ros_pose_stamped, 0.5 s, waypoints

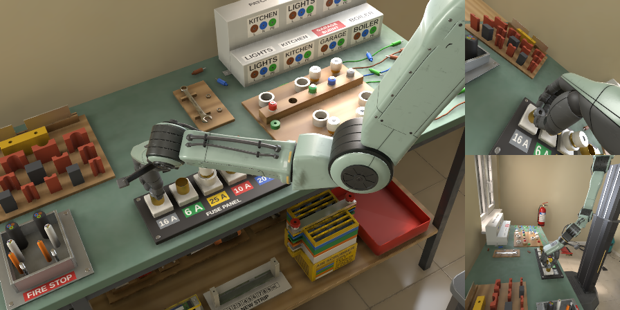R 523 368 74, 0 0 -100, 100 -1 0, 17, tips 19 38 148, 30 74 150, 8 74 150, -13 52 67. Base. Camera -283 536 975, 64 -29 -71, -47 -88 -6
pose: {position: {x: 0.5231, y: 0.3684, z: 0.0740}, orientation: {x: 0.710, y: 0.704, z: -0.001, w: 0.002}}
gripper: {position: 0.0172}
thumb: {thumb_x: 0.0195, thumb_y: 0.0376, thumb_z: 0.1485}
index: {index_x: 0.0303, index_y: 0.0743, index_z: 0.1503}
middle: {middle_x: 0.0084, middle_y: 0.0735, middle_z: 0.1498}
ring: {ring_x: -0.0133, ring_y: 0.0522, ring_z: 0.0673}
base: {forward: 0.0000, left: 0.0000, turn_left: 0.000}

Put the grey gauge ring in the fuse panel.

pose: {position: {x: 0.5229, y: 0.3684, z: 0.0721}, orientation: {x: 0.710, y: 0.704, z: -0.002, w: 0.001}}
gripper: {position: 0.0141}
thumb: {thumb_x: 0.0194, thumb_y: 0.0385, thumb_z: 0.1485}
index: {index_x: 0.0303, index_y: 0.0752, index_z: 0.1502}
middle: {middle_x: 0.0084, middle_y: 0.0724, middle_z: 0.1497}
ring: {ring_x: -0.0133, ring_y: 0.0523, ring_z: 0.0673}
